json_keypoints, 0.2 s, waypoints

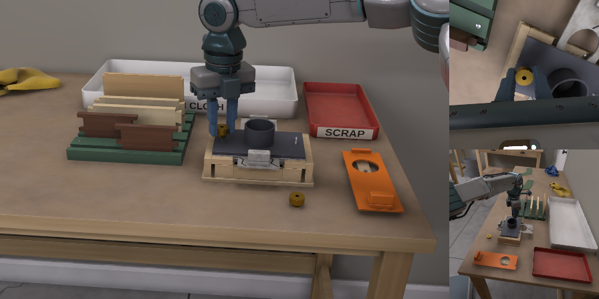R 640 173 84, 1 -1 -100, 11 -99 1, 25. Camera -186 422 496, 84 -26 -47, -29 -96 2
{"arm": {"points": [638.2, 173.5, 204.0, 637.5, 195.1, 83.8, 642.5, 150.6, 84.1]}}

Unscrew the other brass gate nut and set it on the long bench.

{"arm": {"points": [637.9, 176.1, 218.8, 637.5, 193.3, 98.8, 640.7, 159.2, 98.8]}}
